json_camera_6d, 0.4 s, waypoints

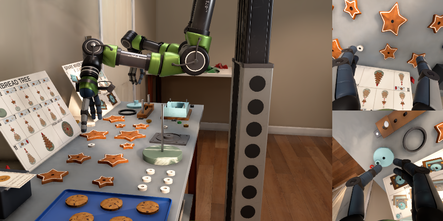R -161 -161 1846, -5 98 19, -55 13 -82, 24, tips 0 -21 146, 12 20 147, -12 20 147. L -254 37 1125, -1 97 25, -7 25 -97, 126, tips 0 75 145, 12 -74 147, -12 -74 147. Base. Camera 1302, 1 -97 -25
{"right": {"position": [-0.161, -0.161, 1.846], "rotation": [0.831, 0.143, -0.538, -0.555, 0.131, -0.822], "gripper": 0.024, "thumb": [0.000, -0.021, 0.146], "index": [0.012, 0.020, 0.147], "middle": [-0.012, 0.020, 0.147]}, "left": {"position": [-0.254, 0.037, 1.125], "rotation": [0.997, 0.024, -0.070, -0.074, 0.247, -0.966], "gripper": 0.126, "thumb": [0.000, 0.075, 0.145], "index": [0.012, -0.074, 0.147], "middle": [-0.012, -0.074, 0.147]}, "base": [0.000, 0.000, 0.000]}

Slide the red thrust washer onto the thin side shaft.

{"right": {"position": [-0.173, -0.147, 1.925], "rotation": [0.309, 0.334, -0.890, -0.939, -0.039, -0.341], "gripper": 0.024, "thumb": [0.000, -0.021, 0.146], "index": [0.012, 0.020, 0.147], "middle": [-0.012, 0.020, 0.146]}, "left": {"position": [-0.254, 0.036, 1.125], "rotation": [0.997, 0.023, -0.071, -0.074, 0.247, -0.966], "gripper": 0.126, "thumb": [0.000, 0.075, 0.145], "index": [0.012, -0.074, 0.147], "middle": [-0.012, -0.074, 0.147]}, "base": [0.000, 0.000, 0.000]}
